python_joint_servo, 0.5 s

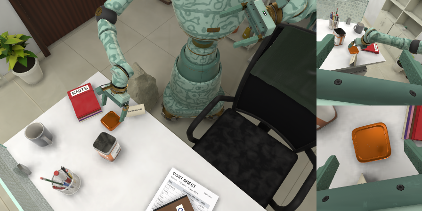R joints 22 52 -28 93 54 -89 95, 484 -472 73, 33 -32 -89, -71 -71 -1, 110. L joints 109 46 -106 128 -1 -3 -73, 407 -29 443, 21 -96 -18, -95 -24 18, 110. Torso joints 364. Camera 986 -267 977, -50 0 -87, 3 100 -2
right.servo_j([0.386, 0.903, -0.485, 1.628, 0.944, -1.556, 1.662])
right.gripper.move(0.110)
left.servo_j([1.904, 0.803, -1.848, 2.239, -0.014, -0.059, -1.273])
left.gripper.move(0.110)
torso.move(0.364)

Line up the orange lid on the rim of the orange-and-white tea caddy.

right.servo_j([0.367, 0.893, -0.443, 1.645, 0.938, -1.574, 1.653])
left.servo_j([1.971, 0.807, -1.856, 2.255, 0.063, -0.059, -1.303])
torso.move(0.348)
